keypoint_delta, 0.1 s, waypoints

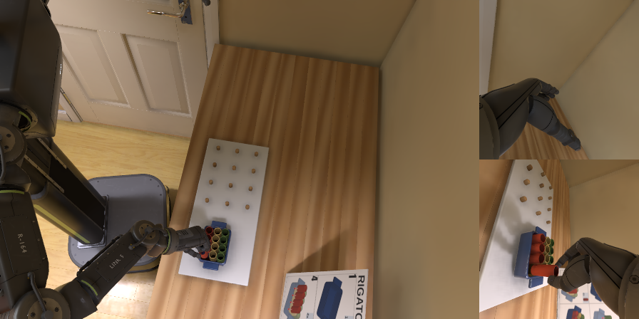R -76 1061 222, 38 85 -37, 76 -6 65, 9, tips 13 23 105, 13 52 106, 6 37 55, -9 35 49, -18 34 44. L -35 635 702, 79 34 -50, -46 -19 -87, 81, tips 13 10 103, 18 -89 104, 3 -89 105, -11 -90 102, -24 -88 86. Camera 1165, 2 91 42, 100 -2 0

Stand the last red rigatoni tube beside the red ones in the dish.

R500529500506500506493501494t500508498i501492498m500500500r500500501l501500501 L499500501501500499501500499
